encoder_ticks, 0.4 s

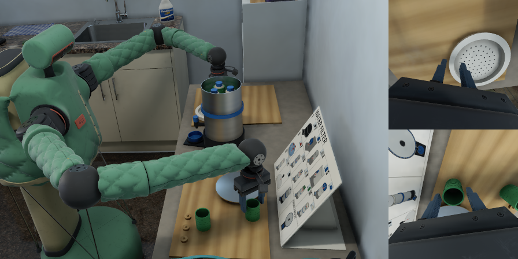R joints 111 54 -114 86 -78 83 -95, 862 -448 66, 0 0 -100, -83 -56 0, 60. L joints 101 58 -97 111 -85 90 -153, 728 314 71, 0 0 -100, -42 -91 -1, 32. Torso joints 473. Base. Camera 832 -1430 984, -12 84 -53, 99 9 -8
3306,2660,750,3030,1162,2993,968,60,3195,2712,949,3306,1086,3074,311,32,473,0,0,2048

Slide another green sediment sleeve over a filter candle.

3306,2660,751,3029,1163,2994,967,41,3195,2712,949,3306,1086,3074,311,32,473,0,0,2048
